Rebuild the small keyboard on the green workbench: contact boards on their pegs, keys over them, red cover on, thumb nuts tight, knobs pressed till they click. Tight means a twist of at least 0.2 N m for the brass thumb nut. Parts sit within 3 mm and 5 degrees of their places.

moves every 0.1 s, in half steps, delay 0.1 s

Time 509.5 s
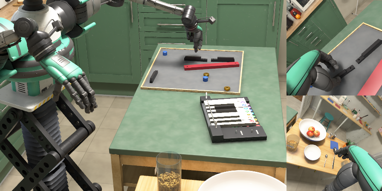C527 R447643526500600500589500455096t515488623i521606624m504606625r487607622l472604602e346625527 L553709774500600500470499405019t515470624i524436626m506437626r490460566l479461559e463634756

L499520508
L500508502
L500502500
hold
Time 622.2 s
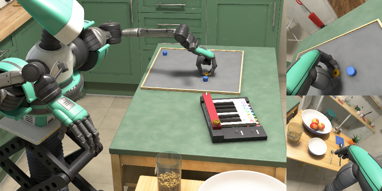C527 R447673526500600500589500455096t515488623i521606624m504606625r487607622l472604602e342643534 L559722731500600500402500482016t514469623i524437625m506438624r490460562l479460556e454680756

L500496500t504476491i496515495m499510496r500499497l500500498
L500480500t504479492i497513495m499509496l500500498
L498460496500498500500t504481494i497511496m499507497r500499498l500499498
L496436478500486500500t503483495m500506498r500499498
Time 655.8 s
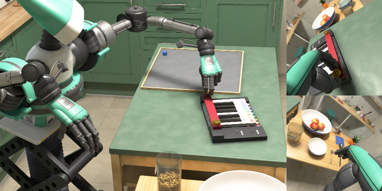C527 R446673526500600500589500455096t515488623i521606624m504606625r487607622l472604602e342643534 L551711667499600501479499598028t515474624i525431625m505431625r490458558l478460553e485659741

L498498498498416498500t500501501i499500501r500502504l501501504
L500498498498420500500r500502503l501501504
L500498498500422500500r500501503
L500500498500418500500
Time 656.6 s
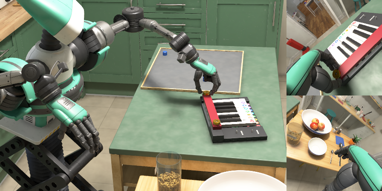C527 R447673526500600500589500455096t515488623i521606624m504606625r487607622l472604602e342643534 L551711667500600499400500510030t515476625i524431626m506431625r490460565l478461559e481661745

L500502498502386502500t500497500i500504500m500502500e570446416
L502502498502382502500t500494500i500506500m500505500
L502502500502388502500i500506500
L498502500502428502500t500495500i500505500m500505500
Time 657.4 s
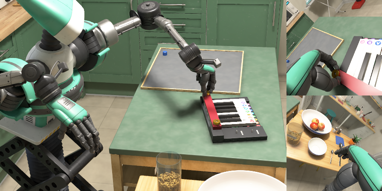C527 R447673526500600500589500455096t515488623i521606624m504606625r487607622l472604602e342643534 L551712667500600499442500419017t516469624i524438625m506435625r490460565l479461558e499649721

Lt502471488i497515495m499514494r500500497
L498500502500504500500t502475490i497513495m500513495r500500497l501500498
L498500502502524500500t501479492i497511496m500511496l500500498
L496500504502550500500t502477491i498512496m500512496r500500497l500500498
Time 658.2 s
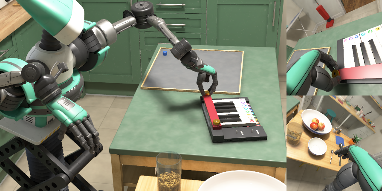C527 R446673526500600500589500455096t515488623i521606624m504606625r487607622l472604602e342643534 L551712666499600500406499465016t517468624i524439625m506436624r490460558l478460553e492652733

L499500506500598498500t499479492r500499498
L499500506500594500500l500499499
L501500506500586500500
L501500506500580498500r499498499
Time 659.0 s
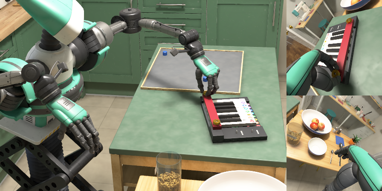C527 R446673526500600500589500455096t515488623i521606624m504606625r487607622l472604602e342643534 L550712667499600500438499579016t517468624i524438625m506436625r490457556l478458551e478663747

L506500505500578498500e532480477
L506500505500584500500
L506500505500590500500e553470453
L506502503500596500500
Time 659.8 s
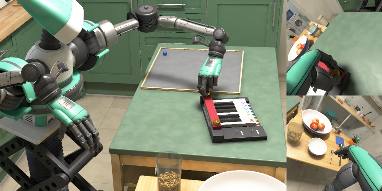C527 R446673526500600500589500455096t515488623i521606624m504606625r487607622l472604602e342643534 L551712668500600500560500580016t516468624i524438625m506435625r490457556l478458551e496655728

L504500496500560500500t499495498i499503499m500503499
L502500498500520500500t500501500i500499500m500499500
L502500498500486500500t500501500i500499500
L502500498500462500500t500501500i500498500m500498500
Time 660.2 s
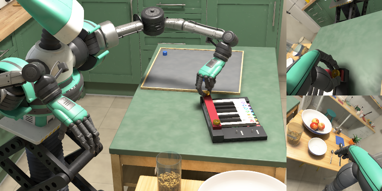C527 R447673526500600500589500455096t515488623i521606624m504606625r487607622l472604602e342643534 L551712668500600500583500556019t516470624i524437625m506434625r490457556l478458551e502654717

L500498500500430500500t500502500i500498500m500498500e468500561
L500496502500404500500t500503500i500496500m500496500
L498496502500394500500t500503500
L498494500498394498500t500502500m500499500e434514584
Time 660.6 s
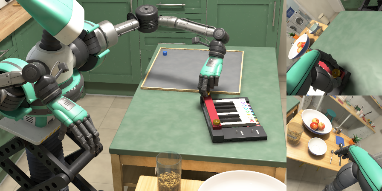C527 R447673526500600500589500455096t515488623i521606624m504606625r487607622l472604602e342643534 L551712668500600501541499591025t516472624i524433625m506431625r490457556l478458551e496655728

L498494500498400498500i500499500m500501500r500501501l500501501
L498496498496406498500t499502500i500499500r500501502l500500503
L498500498498414500500r500502506l500501504
L500498498498422500500r500501504l501502506
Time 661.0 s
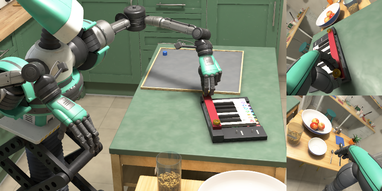C527 R446673526500600500589500455096t515488623i521606624m504606625r487607622l472604602e341643534 L551711667500600501471499596028t516474624i524432625m506431625r490458557l478458553e483659743

L500498500498426498500m500499500r501503504
L500498500498426498500r500501505l501501502
L500498498500426500500l500500502
L500500498500426500500
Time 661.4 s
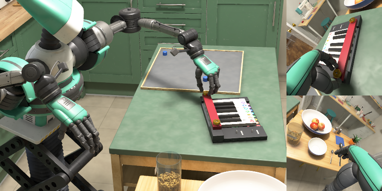C527 R447673526500600500589500455096t515488623i521606624m504606625r487607622l472604602e341643534 L551711667500600500425500566029t515475624i524431625m506430625r490461564l478461558e477662747

L500500498500422500500
L500500498500416500500r500500501l501500501
L500500498500410500500
Re500500502 L500500498500404502500t500499500i500503500m500502500e557462447
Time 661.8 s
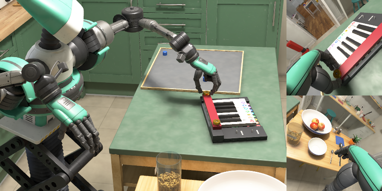C527 R447673526500600500589500455096t515488623i521606624m504606625r487607622l472604602e341643534 L551711667500600499401500513029t515475624i524431625m506430625r490460566l478460559e481661745

L502502498500396502500t500497500i500505500m500504500
L502500498502398500500
L500504498504434500500t500497501i500505500m500504500
Lm500504500e514484473
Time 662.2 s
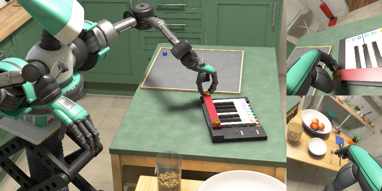C527 R447673526500600500589500455096t515488623i521606624m504606625r487607622l472604602e341643534 L551711666501600499416500446023t515473624i524436625m506434625r490460566l479460559e492654733

L498502504502496502500t499497500m500504500
L498500502t500499500m500499500
Lt500487496i498506498m500505498r500500499l500500499
Lt502476491i498512495m499510495r500500497l500500497
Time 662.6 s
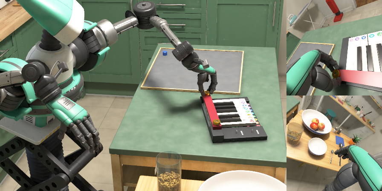C527 R447673526500600500589500455096t515488623i521606624m504606625r487607622l472604602e341643534 L551712667500600500418500442020t516472625i524438626m506435625r490460566l479460559e495652729

Lt502474490i498514495m499513495
Lt501480493i498511496m500510496r500500497
L498498502500510500500t501480493i498511496m500510496r500500497l501499498
L498498502500532500500l501499498
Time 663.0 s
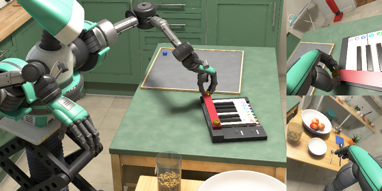C527 R447673526500600500589500455096t515488623i521606624m504606625r487607622l472604602e341643534 L551712667500600500418500443016t516469624i524439625m506436625r490460563l479460557e495652729

L498500502500554500500t501477492i498512496m499511496r500500497l501499498
L498500504500574500500t501475491i497513496m500512495r500500497l500500498
L498498504500584500500t501473489i497514495m500513494l500500498
L500500504500588500500t501475490m500512495r500499497l500500498
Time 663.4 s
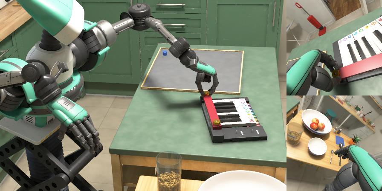C527 R447673526500600500589500455096t515488623i521606624m504606625r487607622l472604602e341643534 L551712667500600501402500482016t517469624i524439625m506437625r490460559l479459554e489656737

L500500504500588500500t500476491i498513495l500499498
L499500506498588500500t500478492i498512496m499511496
L499500506498586500500t499479493r500499499
L499500506498584500500t499480493i498511496m499510496l500499499
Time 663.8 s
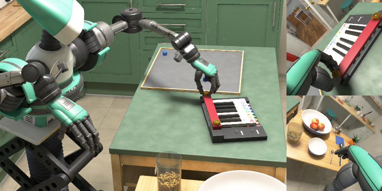C527 R446673526500600500589500455096t515488623i521606624m504606625r487607622l472604602e341643534 L550712667499600501411499545016t517469624i524439625m506436625r490459557l478459552e480662746

L502500504500582500500t499482494r500498499
L502500504500580500500t499483494i498510496m500509496
L502500504498580500500t499484495i498510497
L504500504498584500500e532478477
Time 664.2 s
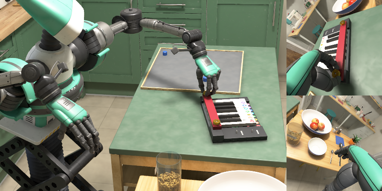C527 R446673526500600500589500455096t515488623i521606624m504606625r487607622l472604602e341643534 L550712667499600501451499587016t517469624i524438625m506436625r490458556l478458551e479663746

L502500504498568500500t498481493i498512496m500510496
L502500502498536498500t497480493i497513496
L502500502
L502498502500502500500t496480493
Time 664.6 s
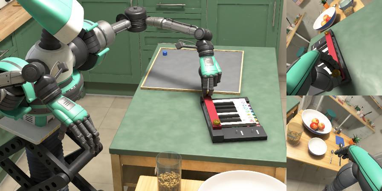C527 R446673526500600500589500455096t515488623i521606624m504606625r487607622l472604602e341642534 L550712667501600500487500599016t519469624i524438626m506437625r490457556l478458551e484660742

hold
L502500502
L502500502500508500500t495480493
L502500502500522500500
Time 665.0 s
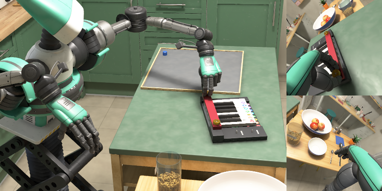C527 R446673526500600500589500455096t515488623i521606624m504606625r487607622l472604602e341642534 L550712667500600500488500599016t519469624i524438626m506437625r490457556l478458551e484660742

L502500502500536500500t494481493
L502500502502550500500e531484469
L504500502502558500500
L504500502500560500500t493481493
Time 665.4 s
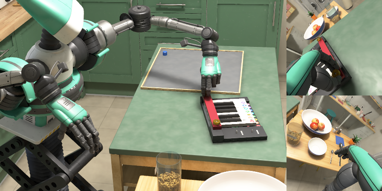C527 R446673526500600500589500455096t515488623i521606624m504606625r487607622l472604602e341642534 L551712667500600500521500598016t519468624i524438626m506437625r490457556l478458551e490657736

L502500502500546500500
L502500502500524500500t490482493
hold
hold
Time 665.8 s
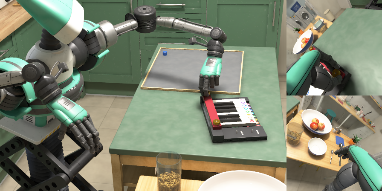C527 R447673526500600500589500455096t515488623i521606624m504606625r487607622l472604602e341642534 L551712667500600500541500591016t520469624i524438626m505437625r490457556l478458551e494657731

Lt495486495i499510496m500507497
Lt503495499i499504499m500502499
Lt506500500i499500500m500499500
Lt505501500i499499500m500498500
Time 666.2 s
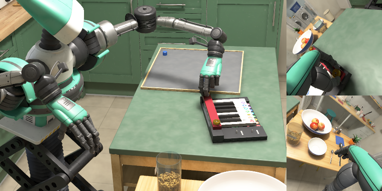C527 R447673526500600500589500455096t515488623i521606624m504606625r487607622l472604602e341642534 L551712667500600500541500591018t515469624i524437626m505436625r490457556l478458551e494657731

Lt504502500i500499500m500498500
Lt502502500i500499500m500498500
Lt501504500i500497500m500496500
Lt500503500i499496499
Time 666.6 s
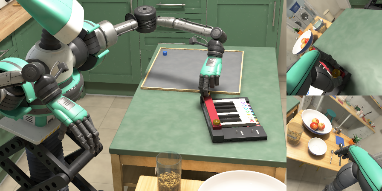C527 R447673526500600500589500455096t515488623i521606624m504606625r487607622l472604602e341642534 L551712668500600500541500591022t520471624i524434626m505433625r490457556l478458551e494656731

hold
Lt498501500i500497500m501500500r500502502l500501501
Lt497501500i500499500r500502506l501502505
Lt496501500r500500505l501503505
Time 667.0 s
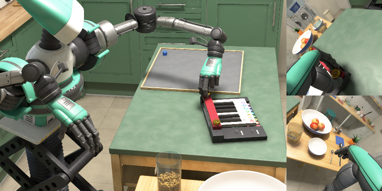C527 R447673526500600500589500455096t515488623i521606624m504606625r487607622l472604602e341642534 L551712668500600500541500591028t519474624i523430625m506431625r490459557l478458551e494657731

Lr500501503l500501504
L500498500r500500502l500500503
Lr500500502l500500503
Lt499501500r500500502l500500502
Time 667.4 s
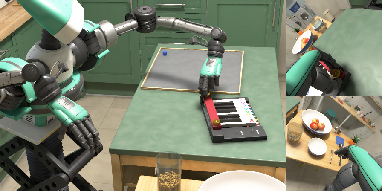C527 R447673526500600500589500455096t515488623i521606624m504606625r487607622l472604602e341642534 L551712668500600500541500591029t516475624i523431625m506431625r490459562l478460557e494657731

Lr500500502
L500496500r500500502l500500501
L500480500
L497464506500498500500t500501500m500499500r500500502l501501501e493486507
L489466535500484500500t500496500i500502500m500501500r500501501
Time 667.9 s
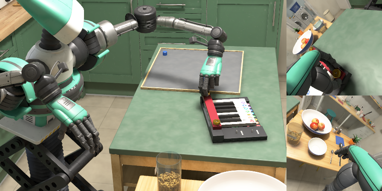C527 R447673526500600500589500455096t515488623i521606624m504606625r487607622l472604602e341642534 L551710668500600500541500591030t515475624i523431625m506431625r490459565l478460559e494656731

L480478570500466500500t500500501i500501500m500500501
L473490598500454500500t500495500i500502500m500502500
L470498610500450500500t500501500i500499500m500500501
L470500612500448500500t500501500
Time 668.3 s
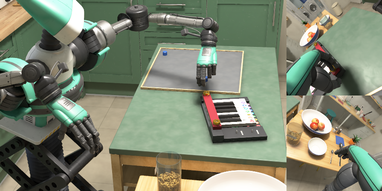C527 R447673526500600500589500455096t515488623i521606624m504606625r487607622l472604602e341643534 L547705683500600500517500599026t515473624i523432625m506432625r490460566l479461560e478662747

L470500610500446502500m500499500
L470500610500446502500e410564538
L470500610500448500500
L470500610500448500500
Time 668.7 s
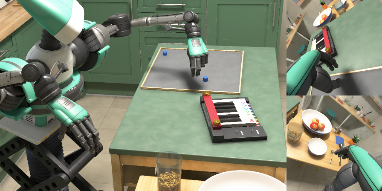C527 R447673526500600500589500455096t515488623i521606624m504606625r487607622l472604602e341643534 L541705704500600500482500598029t515475624i523431625m506431625r490460566l479461559e463672755

L470500612502448502500
L468500612502448502500
L470498610502448500500e432530502
L470500610502448500500e440530497
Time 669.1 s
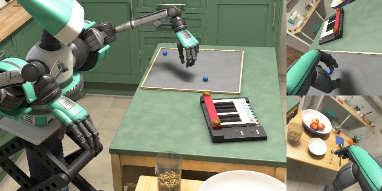C527 R447673526500600500589500455096t515488623i521606624m504606625r487607622l472604602e341643534 L535705727500600500446501584029t515475624i523431625m506431625r490460566l479461559e445681758

L470500610500448502500
L470500612500448502500
L470500612502448500500
L470498610502446500500
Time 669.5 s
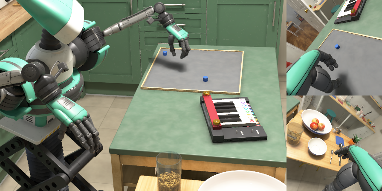C527 R447673526500600500589500455096t515488623i521606624m504606625r487607622l472604602e341643534 L527706754500600499415500553029t515475624i523431625m506431625r490460566l479461559e430686757

L470498610502446500500e470506495
L470500610500448500500
L472504608500450500500
L473508600502452500500
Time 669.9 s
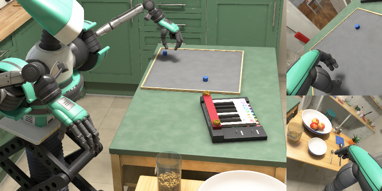C527 R447673526500600500589500455096t515488623i521606624m504606625r487607622l472604602e341643534 L522705775500600499402500521029t515475624i523431625m506431625r490460566l479461559e426687756

L476512588502456500500
L481520573502466500500
L487528555502474500500
L493532532502484500500
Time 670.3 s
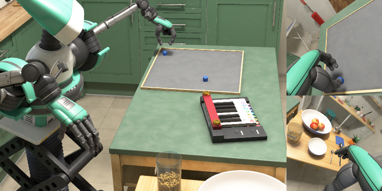C527 R446673526500600500589500455096t515488623i521606624m504606625r487607622l472604602e341643534 L517708794500600499401500489029t515475624i523431625m506431625r490460566l479461559e423685756

L499528514e498512496
L500516502e500512496
hold
L500500498500500500500
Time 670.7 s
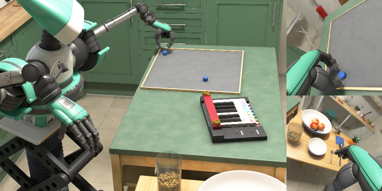C527 R447673526500600500589500455096t515488623i521606624m504606625r487607622l472604602e341643534 L516714798500600500402500482029t515475624i523431625m506431625r490460566l479461559e422687755

hold
L502502500
L502512500
L502522498
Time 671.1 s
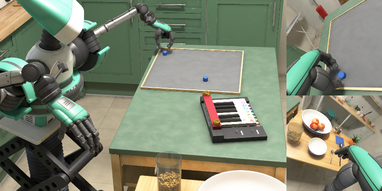C527 R447673526500600500589500455096t515488623i521606624m504606625r487607622l472604602e341643534 L516714798500600500402500482029t515475624i523431625m506431625r490460566l479461559e422687755

L500526498
L500524498
L500518500
L500512500
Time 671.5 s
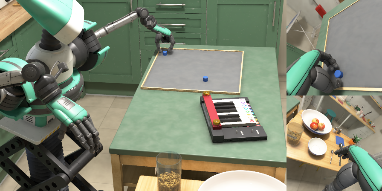C527 R447673526500600500589500455096t515488623i521606624m504606625r487607622l472604602e341643534 L516720798500600500402500482029t515475624i523431625m506431625r490460566l479461559e421689755

L500506500
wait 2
Lt500497500i500502500m500503500
Lt500495500i500508500m500505500
L500500500i500510500m500505500
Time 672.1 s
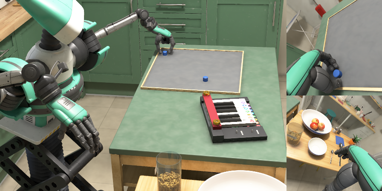C527 R447673526500600500589500455096t515488623i521606624m504606625r487607622l472604602e341643534 L516721798500600500402500482028t515474624i523431625m506431625r490460566l479461559e421689755

Lt500496500i500505500m500505500
Lt500496500i500502500m500505500
Lt501495499i500503499m500502499
Lt501487496i499508497m500505497r500499498l500500498
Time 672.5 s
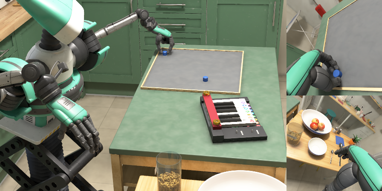C527 R447673526500600500589500455096t515488623i521606624m504606625r487607622l472604602e341643534 L516721798500600500402500482018t515470625i524438626m506438625r490460566l479461559e421689755

Lt502484495i499510497m500505497r500500497l501500497
hold
Lt503482493i498511496m500507497r500500497l501499497
Lt503480492i497512495m500508496r500500497
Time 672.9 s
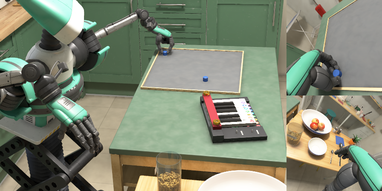C527 R447673526500600500589500455096t515488623i521606624m504606625r487607622l472604602e341643534 L516721798500600500402500482014t515468624i524439625m506439624r491460563l479461557e421689755

Lt503479492i497513495l500500498
Lt503478492i497515495m499510496r499500497l500500498
L500496500t503477491l500500498
L500480500t504476491i498516495m499510496r500499497l500499498
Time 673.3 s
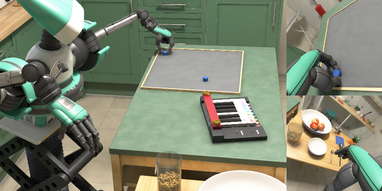C527 R447673526500600500589500455096t515488623i521606624m504606625r487607622l472604602e341643534 L516721798500600500402500482014t515468623i524439625m506439624r491460560l479461554e421689755

L501460494t504475490m500510496r500499498l500499498
L509440471500502500500r500499498
L517430441500506500500t504476491r500499499l500499499e507486507
L526444408500512500500l500499499e502494502
